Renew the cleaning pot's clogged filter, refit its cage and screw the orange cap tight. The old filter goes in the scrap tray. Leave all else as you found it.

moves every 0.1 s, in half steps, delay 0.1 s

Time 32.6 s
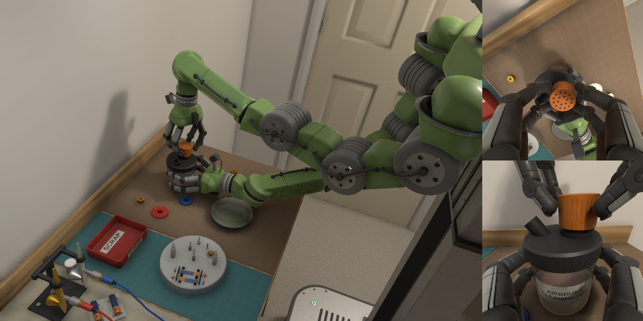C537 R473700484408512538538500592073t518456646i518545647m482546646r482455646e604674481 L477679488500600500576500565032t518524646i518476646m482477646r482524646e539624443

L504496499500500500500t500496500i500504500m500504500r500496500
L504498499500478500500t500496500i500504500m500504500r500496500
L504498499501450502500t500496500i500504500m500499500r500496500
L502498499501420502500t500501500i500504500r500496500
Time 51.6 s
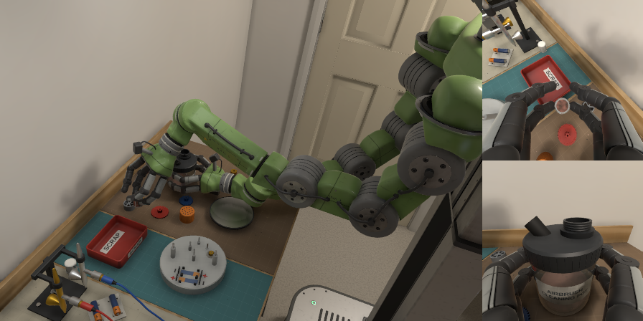C537 R473700484408512538538500592073t518456646i518545647m482546646r482455646e604675481 L448686432448579467446500584019t518518647i518483646m482481647r482519647e549650420

L475522443
L486514464
L495502485
L499500496m500508498r500492498
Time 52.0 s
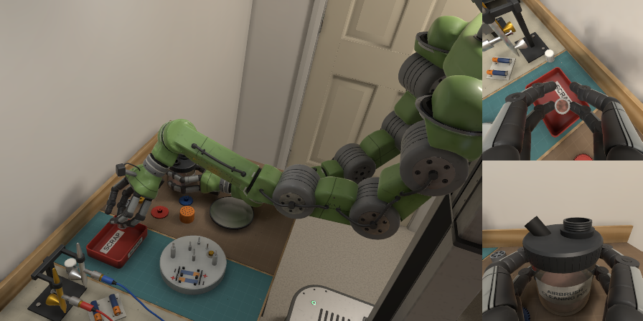C537 R473700484408512538538500592073t518456646i518545647m482546646r482456646e604675481 L443690422448579467446500584019t518518647i518483646m482481647r482519647e548651416

Lm500509497
hold
hold
Lr500491497
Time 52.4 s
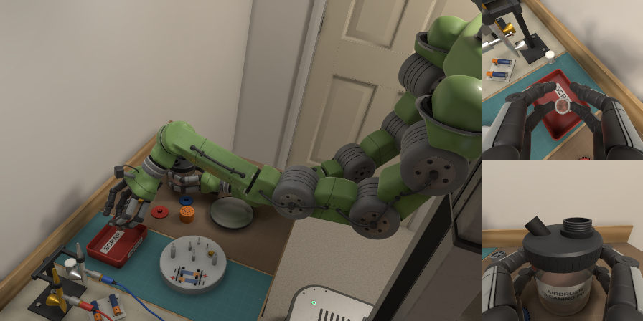C537 R473700484408512538538500592073t518456646i518545647m482546646r482456646e604675481 L442690421448578467446500584019t518518647i518483646m482482647r482519647e548651416

L503498501m500509497
L503498503
Lr500490497
hold
Lm500510497
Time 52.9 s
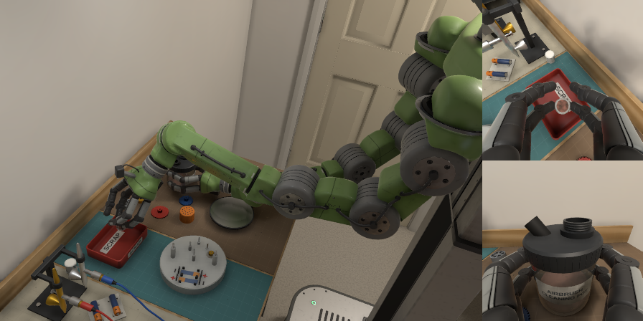C537 R473700484408512538538500592073t518456646i518545647m482546646r482456646e604675481 L443690422447578467446500584019t518518647i518483646m482482647r482519647e548651416

hold
L502504499
L499516498r500489497
L499530498
L501542497
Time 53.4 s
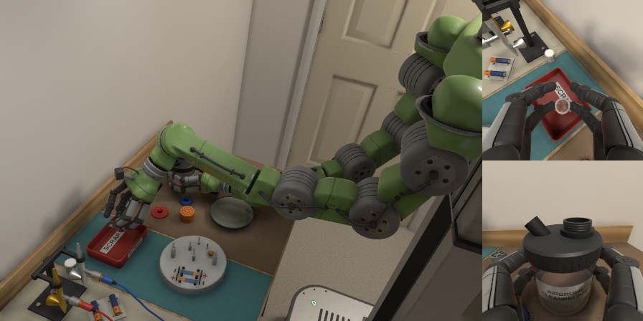C537 R473700484408512538538500592073t518456646i518545647m482546646r482456646e604675481 L442694422448579467446500584019t518518647i518483646m482482647r482518647e547652416

Ri501454486m501454487r501545486 L502544499m500511496
L502536499
L503520501r500489496
hold
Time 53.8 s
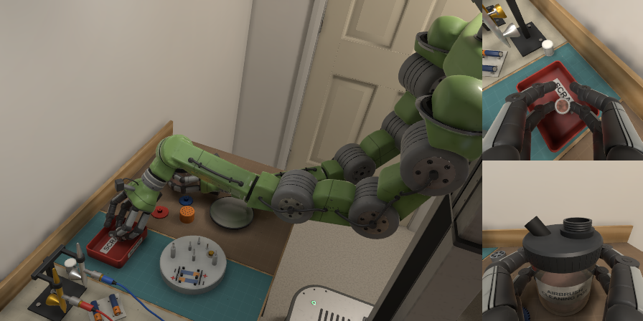C537 R473700484408512538538500592073t518456646i518545647m482546646r482455646e604675481 L442701421448578467446500584019t518518647i518483646m482482647r482519647e548654416

Lm500511496r500488496
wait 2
L502500499500498500500t500506500i500494500m500505496r500494496
L502500499503496501500t500508500i500491500m500501497r500498497
L503500501503496501500m500500497r500500497
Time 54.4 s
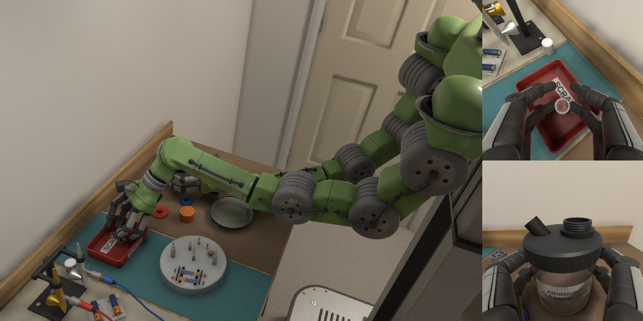C537 R473700484408512538538500592073t518456646i518545647m482546646r482455646e604675481 L442701421448578467446500584022t518519647i518481646m482481646r482518647e548655416

L503496501503496501500m500500498r500501498
L503486501m500499499r500502499
L499474498m500498500r500503500
L495460491497498505500m500497501r500504501
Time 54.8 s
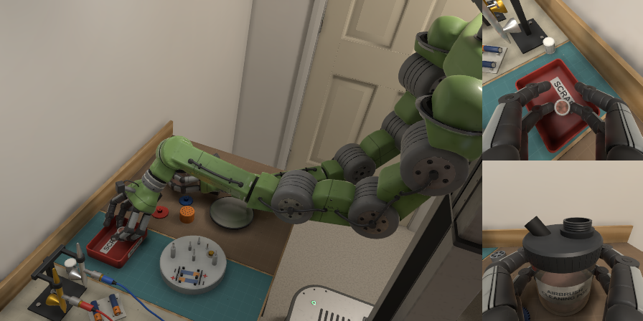C537 R473700484408512538538500592073t518456646i518545647m482546646r482456646e604675481 L442701421448579467444498583036t518526647i518474646m482480644r482520644e548655416

L486452482492496509500m500496502r500505502
L472466467486492515500m500496502r500504502
L460486454480488521500m500497502
L455504445476488524500r500501501
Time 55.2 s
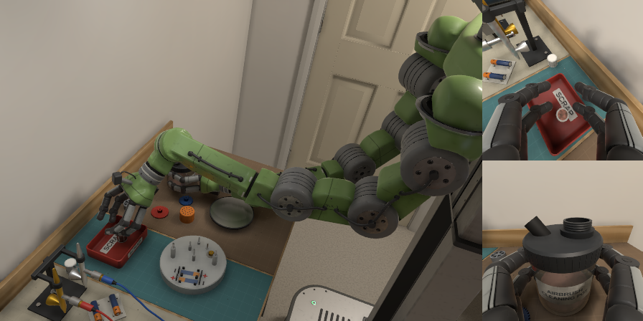C537 R473700484408512538538500592073t518456646i518545647m482546646r482455646e604675481 L439693418445574462442498581036t518526647i518474646m482476646r482525646e546653416

L452506444477488526500
L458512448479490526500
L462514455482492523500
L475514468487494517500
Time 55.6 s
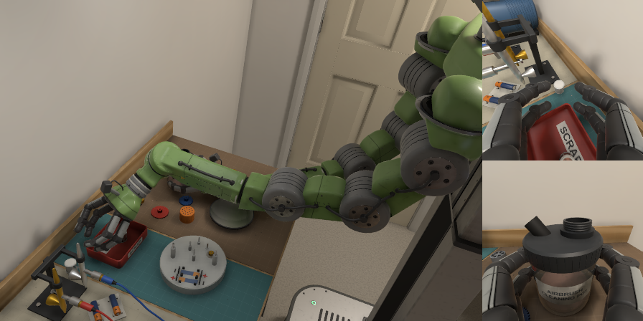C537 R473700484408512538538500592073t518456646i518545647m482546646r482456646e604675481 L428694405437555445434500575036t518526647i518474646m482474647r482526647e540654416

L486506482491496511500
L495504491
L501500496499500503500
L501498497
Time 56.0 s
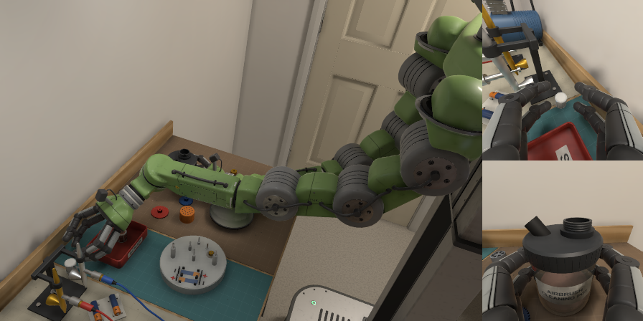C537 R473700484408512538538500592073t518456646i518545647m482546646r482455646e604675481 L425696401435548441432500574036t518526647i518474646m482474647r482526647e538653416

hold
hold
hold
L499508496498500501500t500499500i500502500m500503500r500498500
L494516489497498503500t500495499i500507499m500508498r500492498
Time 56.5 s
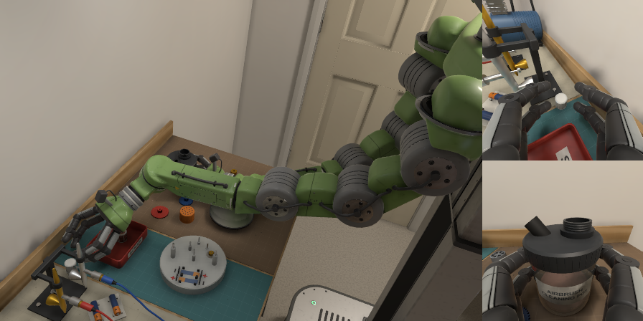C537 R473700484408512538538500592073t518456646i518545647m482546646r482456646e604675481 L425696401435547441432500574036t518526647i518474646m482474647r482526647e538653416

L491524484497498503500t500499500i500501500m500502500r500498500
L488524483497498505500i500500501
L488518483
L489508487
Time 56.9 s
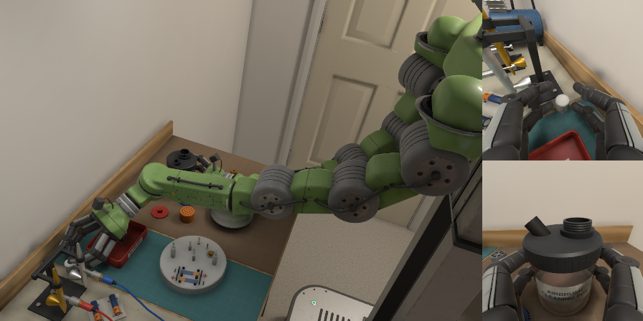C537 R473700484408512538538500592073t518456646i518545647m482546646r482456646e604675481 L422701397435544438431500573032t518524646i518476647m482477647r482523646e534651416

L496502493500500500500m500499500
L499500496
hold
hold
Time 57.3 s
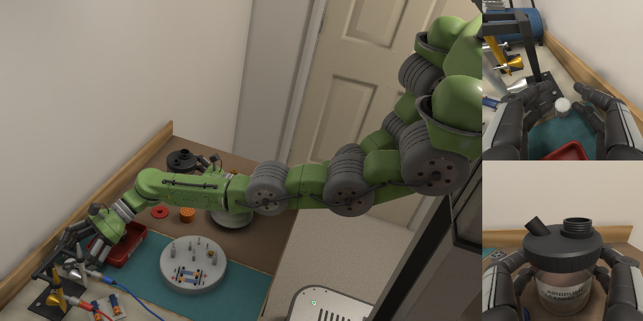C537 R473700484408512538538500592073t518456646i518545647m482546646r482455646e604675481 L420702396435544438431500573032t518524646i518476647m482476647r482523647e532649416

hold
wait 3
L506496498
hold
hold
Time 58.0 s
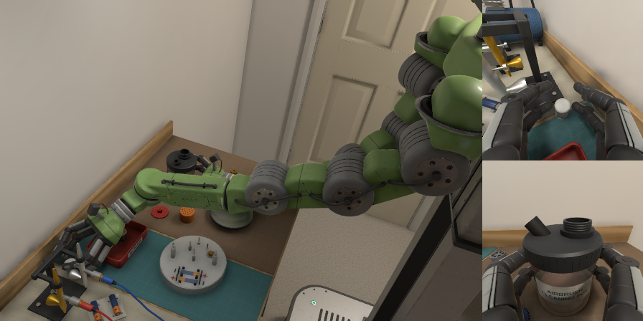C537 R473700484408512538538500592073t518456646i518545647m482546646r482456646e604675481 L420702396435544438431500573032t518524646i518476647m482476647r482524647e532649416

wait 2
Lt500495500i500506500m500505500r500495500
hold
Lt500495500i500505499m500505500r500495500
Lt500498499i500505498m500504499r500496499
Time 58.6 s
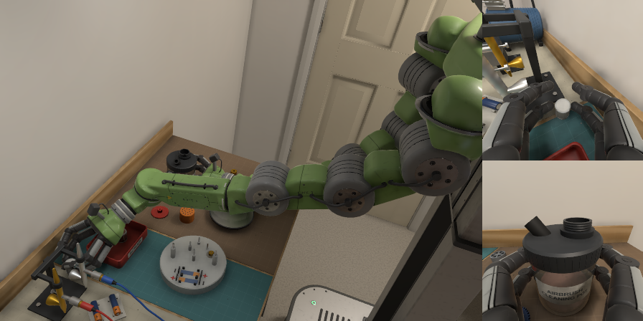C537 R473700484408512538538500592073t518456646i518545647m482546646r482456646e604675481 L420702396435544438431500573025t518520647i518480647m482479647r482520647e532649415

Lt500495498i500509497m500508497r500492497
Lt500493497i500512496m500513495r500487495
Lt500494498
hold
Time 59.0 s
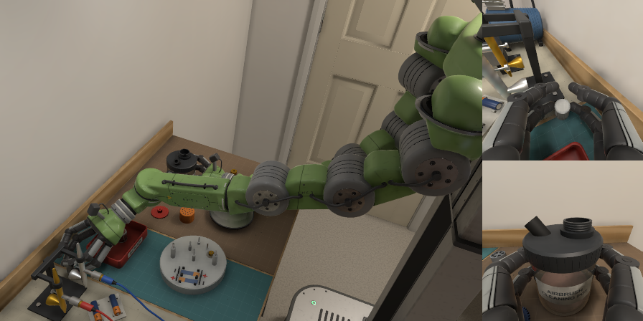C537 R473700484408512538538500592073t518456646i518545647m482546646r482456646e604675481 L420702396435544438431500573006t518513644i518491643m482481646r482518646e532649415

Lm500512496
Lt500506503i500489504m500501501r500499501
L505490503
L511480507m500502501
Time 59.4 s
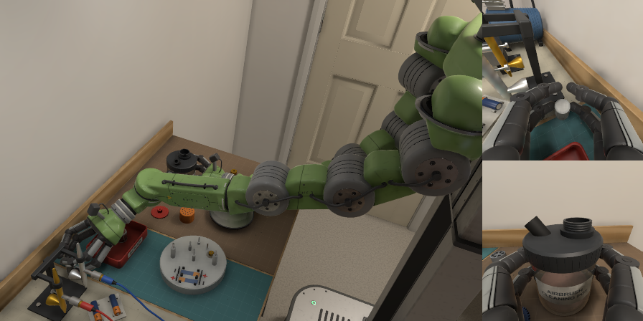C537 R473700484408512538538500592073t518456646i518545647m482546646r482456646e604675481 L420702396435544438431500573010t518515645i518489645m482481647r482519647e532649415

L519462515m500503500r500497500
L530440526
L540424540m500504499r500496499
L549420554
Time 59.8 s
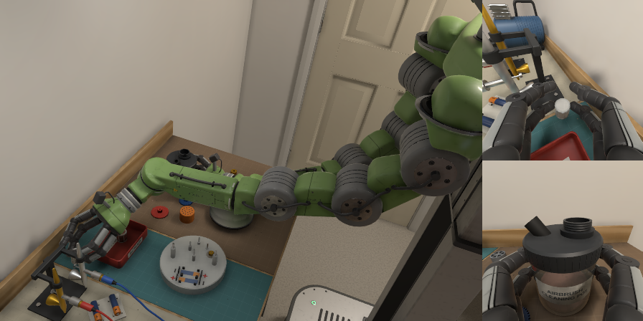C537 R473700484408512538538500592073t518456646i518545647m482546646r482456646e604675481 L424693400435544439431499573019t518518647i518483646m482481648r482519648e537653416

L554432569m500504498
L554448583m500505498r500496498
L557464593r500495498
L557472597
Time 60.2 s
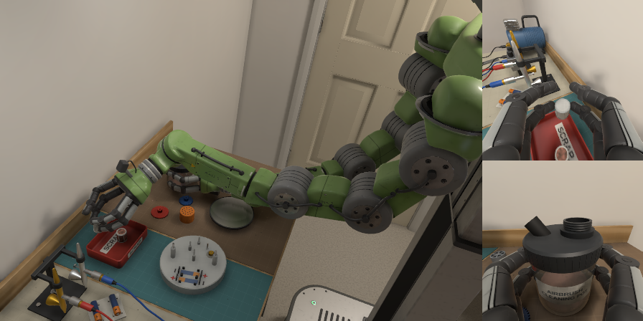C537 R473700484408512538538500592073t518456646i518545647m482546646r482456646e604675481 L435681414434544439432499573019t518518647i518483646m482481647r482519647e546655420

L557476597m500505498
L555476598r500494498
L555474598m500506498
L557474599
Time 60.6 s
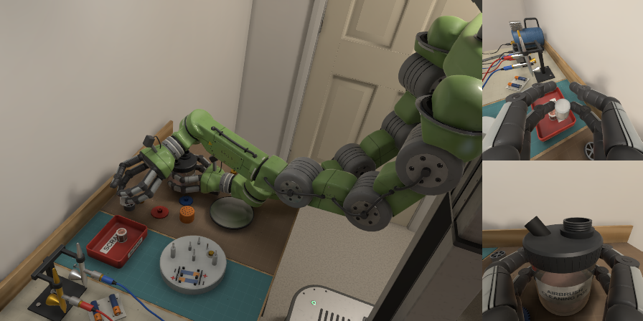C537 R473700484408512538538500592073t518456646i518545647m482546646r482455646e604675481 L448675436434544439432499573019t518518647i518483646m482481647r482519647e552653431

L557476599r500494498
L557474599
L557478597m500507498r500493498
L557482597
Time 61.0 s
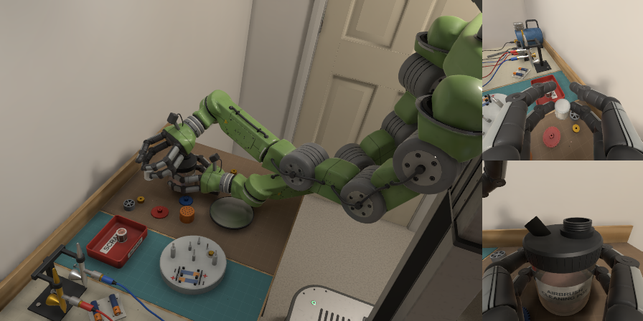C537 R473700484408512538538500592073t518456646i518545647m482546646r482455646e604675481 L458671454434544439431499573019t518518647i518483646m482481647r482519647e555649438

L555488598
L557496597
L555504593m500508498r500492498
L551508586
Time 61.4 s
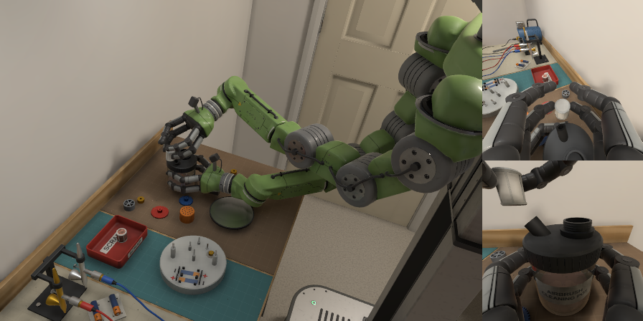C537 R473700484408512538538500592073t518456646i518545647m482546646r482455646e604675481 L469670474435544438431500573019t518518647i518483646m482481647r482519647e557642450

L541508569
L527504546m500508498
L516502522
L507498508m500509498r500491497e501496508
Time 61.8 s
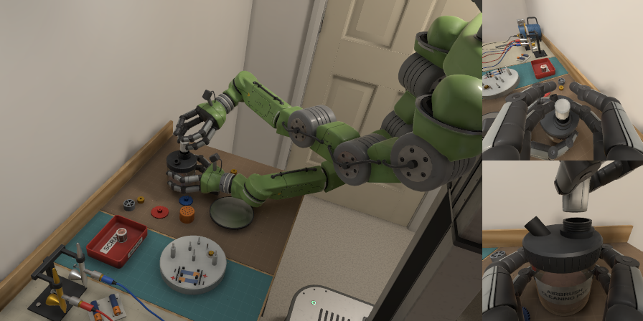C537 R473700484408512538538500592073t518456646i518545646m482546646r482455646e603675481 L476671487435544438431500572019t518518647i518483646m482481647r482519647e559633461

L504500501e501504502
L502498499m500509497e501502502
Le500500500
Lr500490497
Lm500509497
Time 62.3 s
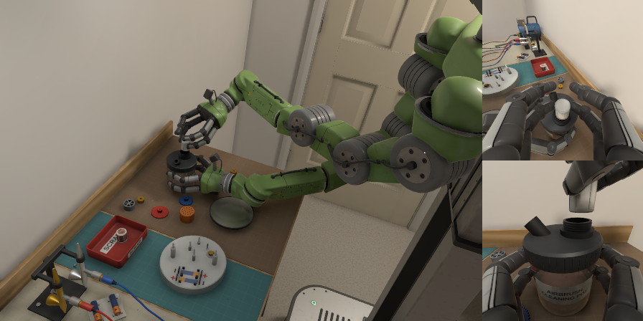C537 R473700484408512538538500592073t518456646i518545646m482546646r482455646e604675481 L477671488435544438431500573019t518518647i518483646m482482647r482519647e559634462

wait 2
Lr500490496
Lm500510496r500489496
L501500496
hold
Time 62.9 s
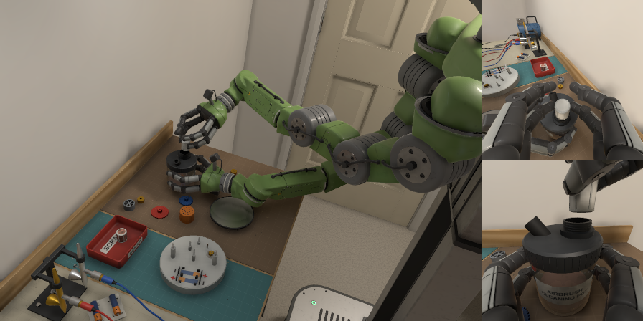C537 R473700484408512538538500592073t518456646i518545646m482546646r482455646e604675481 L477671488435544438431500573019t518518647i518483646m482482647r482518647e559634462

hold
hold
L501500496r500489496
L499500492
L499502492m500511496
